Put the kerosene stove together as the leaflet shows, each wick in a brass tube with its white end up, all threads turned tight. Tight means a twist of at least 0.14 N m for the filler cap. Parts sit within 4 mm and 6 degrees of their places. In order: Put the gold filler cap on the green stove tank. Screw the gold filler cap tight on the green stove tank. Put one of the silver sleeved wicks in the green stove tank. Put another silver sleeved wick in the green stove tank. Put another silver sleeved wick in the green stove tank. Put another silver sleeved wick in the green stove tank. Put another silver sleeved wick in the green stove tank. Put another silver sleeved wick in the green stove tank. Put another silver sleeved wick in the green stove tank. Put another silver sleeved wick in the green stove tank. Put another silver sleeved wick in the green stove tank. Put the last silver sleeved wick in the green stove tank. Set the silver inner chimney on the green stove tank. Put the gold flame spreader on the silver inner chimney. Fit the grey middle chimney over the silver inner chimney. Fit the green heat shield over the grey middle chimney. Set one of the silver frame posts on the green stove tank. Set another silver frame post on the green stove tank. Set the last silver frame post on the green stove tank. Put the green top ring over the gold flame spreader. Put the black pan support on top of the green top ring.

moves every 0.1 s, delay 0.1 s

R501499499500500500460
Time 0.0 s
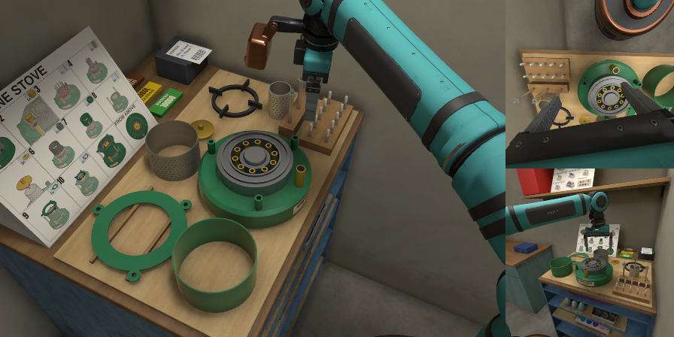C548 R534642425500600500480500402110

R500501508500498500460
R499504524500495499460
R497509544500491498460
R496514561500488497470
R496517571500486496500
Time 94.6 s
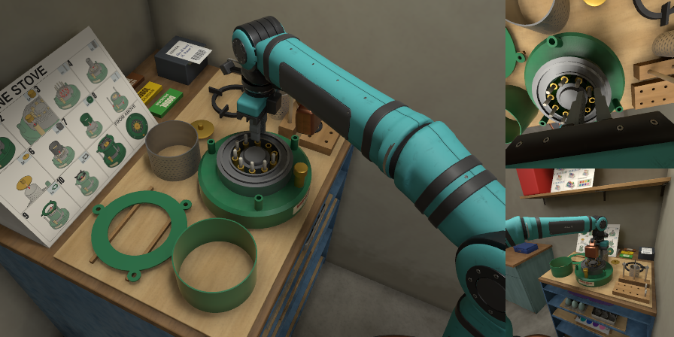C548 R506669428499600500545500590017

R542479547507513511500
R549486555509515513500
R553491559510516514500
R555495561511517513500
R556500561512517512500
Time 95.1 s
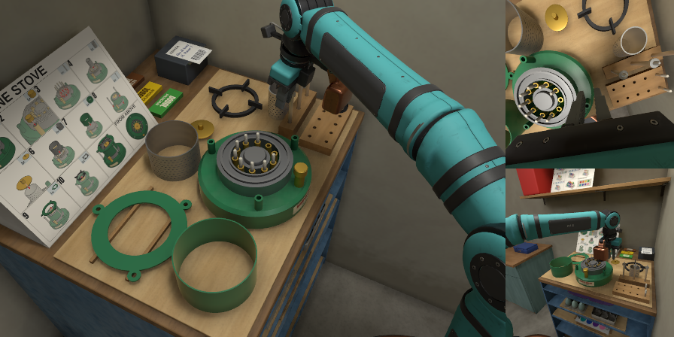C548 R522662447485598510559501580017

R555505562513517512500
R555511561513517511500
R553520558513516510500
R548530552512515508500
R537541540509512506500
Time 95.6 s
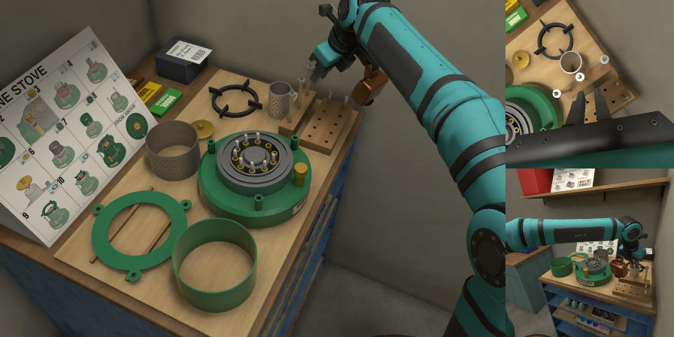C548 R544665473473591531577501564017

R523550524506508504500
R511551510
R504544502
R502531499
R501517499
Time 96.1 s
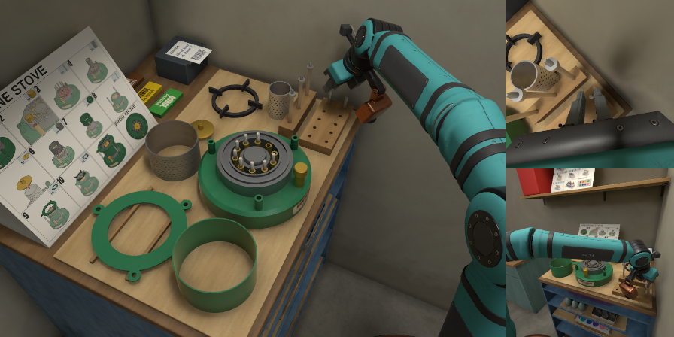C548 R554683484472586542583501555017

hold
hold
hold
hold
R501499499500500500483
hold
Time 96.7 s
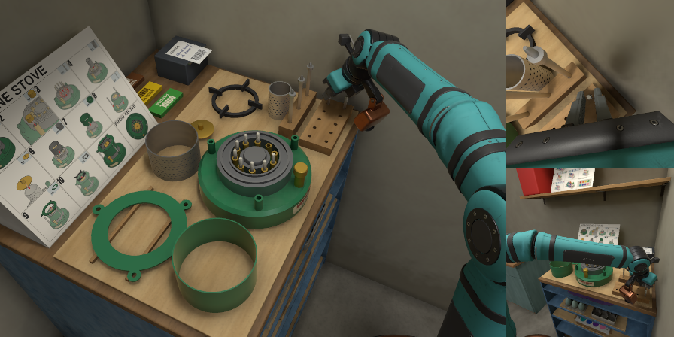C548 R554688484472586542583500555017

hold
hold
R501492499
R501480499
R499466497500499500500
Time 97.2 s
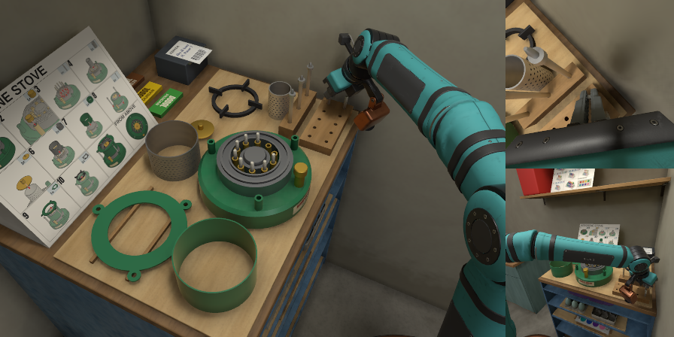C548 R554687484472586542583500555006

R497456493
R490452483501496500500
R481453467501492500500
R471457452501489500500
R464464442500487500500
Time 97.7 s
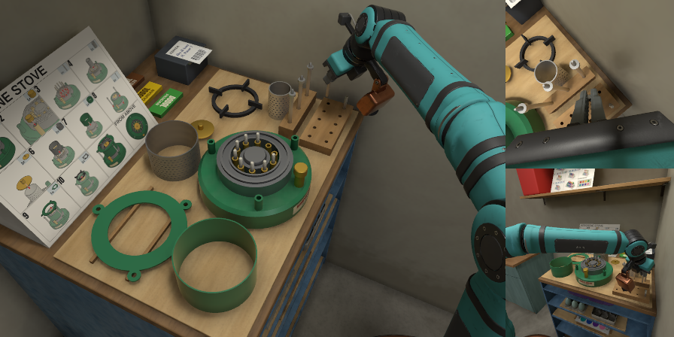C548 R550670477470586541580500560006

R461470436500485500500
R460475434499484501500
R459479432499484501500
R458483432499484501500
R458486431500483500500
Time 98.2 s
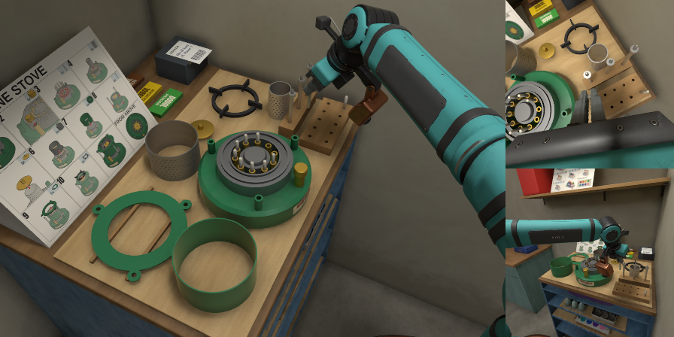C548 R534659451462586534566500575006

R459490431500483500500
R461495434500484501500
R465502440499486501500
R473509453499489501500
R483515470499493500500
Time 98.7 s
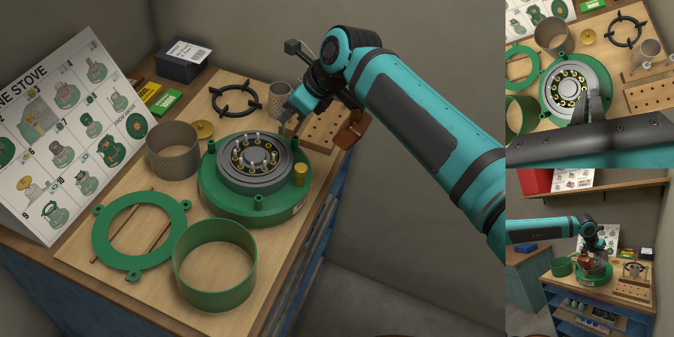C548 R517657425456586525548500587006

R492515485
R497510494
hold
R500501498
hold
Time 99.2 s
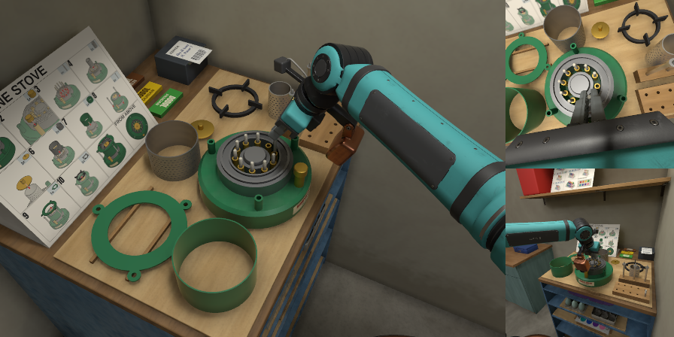C548 R514661419455586522544500590006

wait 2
R501502500
R501505500
R501508500
R501511499
R501517499
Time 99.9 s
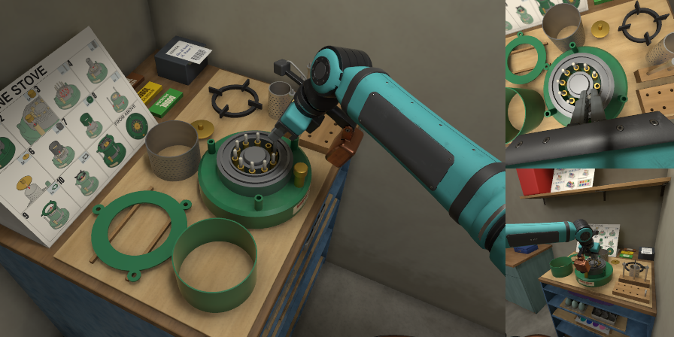C548 R514663419455586522544500590006

R501522498
R501522499
R501519499
R501512499
hold
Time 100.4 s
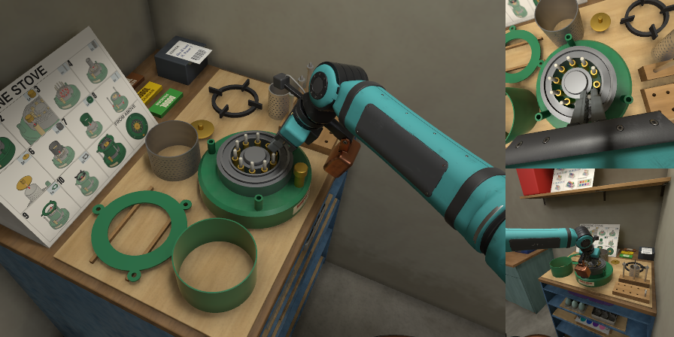C548 R514672419455586522544500590006

hold
hold
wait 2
R501499499500499500511
hold
hold
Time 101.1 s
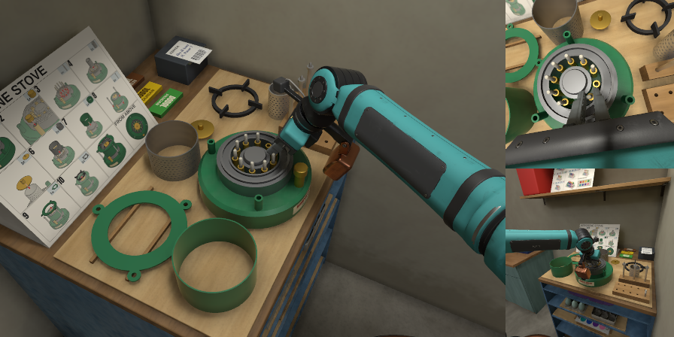C548 R514673419455586522544500590017

hold
R500492499
R500481499
R505473504500502500500
R514472513500504500500
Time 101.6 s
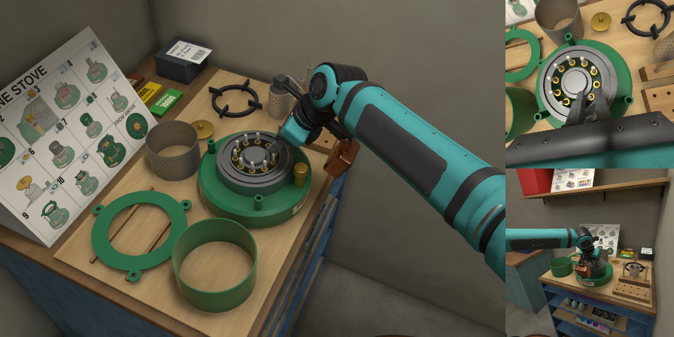C548 R514670420455586522544500590017

R526479528500508500500
R538488544500511501500
R548498556500514501500
R553504562500516500500
R555509563501517500500
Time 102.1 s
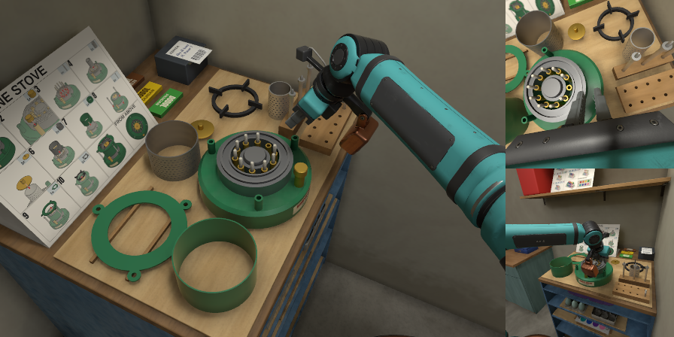C548 R527664435457586527555501583017

R555512563501517499500
R555515562501517499500
R555518562500516499500
R554521560500516500500
R552525558501516500500
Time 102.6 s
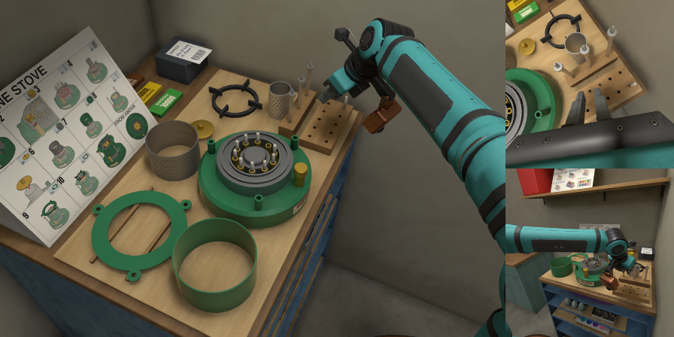C548 R549670461465587536573501568017

R544528549501514499500
R533531535501510499500
R520531521501506499500
R510531509
R505525503
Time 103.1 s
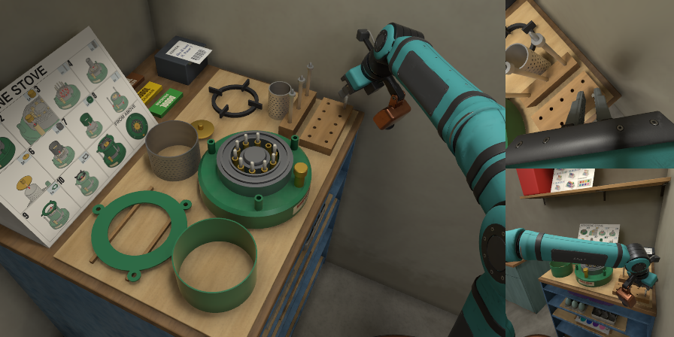C548 R564683478471586541582500557017

R502515500500501500500
hold
hold
hold
hold
R501499499500500500483
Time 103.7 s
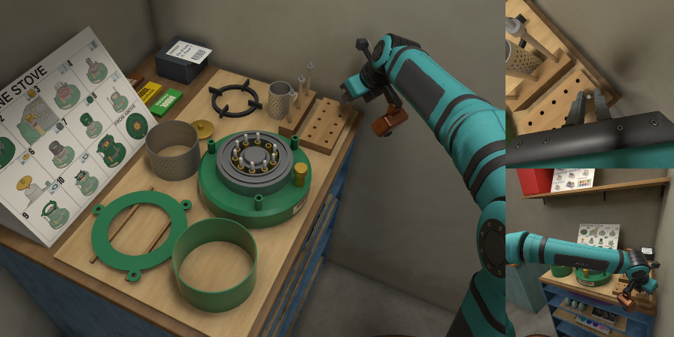C548 R564688479472587542583500556017

hold
hold
hold
R501491499
R501479499
R500465498
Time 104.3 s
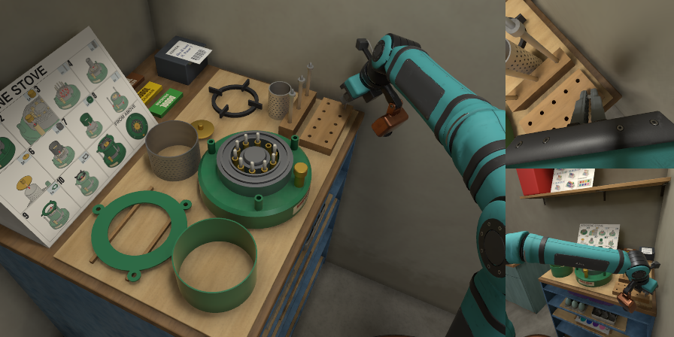C548 R564688479472587541583500556006

R498453497501499500500
R490447489500493500500
R478446477500485500500
R464451464500476500500
R453460454500470501500
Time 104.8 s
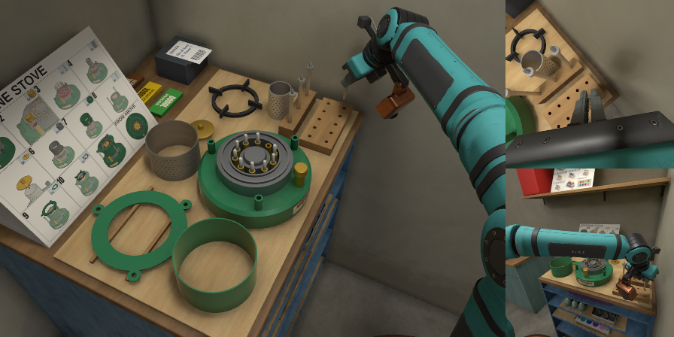C548 R561670476470587540579500561006

R447468447500466501500
R444475443500464501500
R442481441500462501500
R442485439500461501500
R442490439499461501500
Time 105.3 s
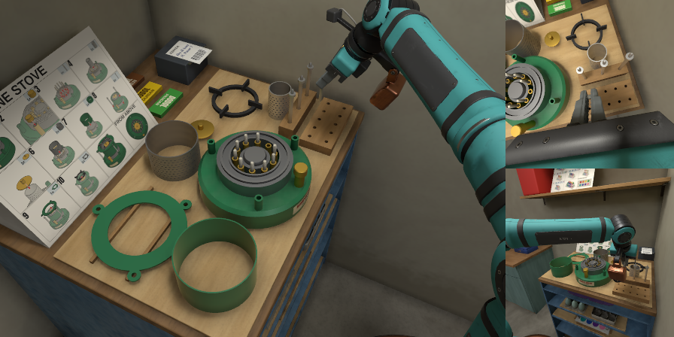C548 R540657455455587522544499590006

R443494439499461501500
R446500441499463501500
R452507447499466501500
R463513458499473501500
R477518473499483500500
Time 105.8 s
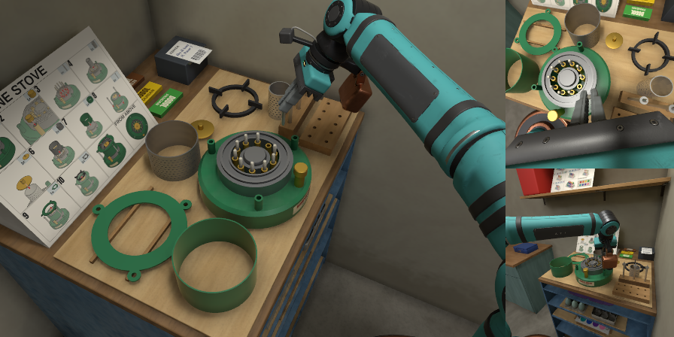C548 R517656431450587496492500600006

R488517486500491500500
R496511494
R499505497
hold
hold
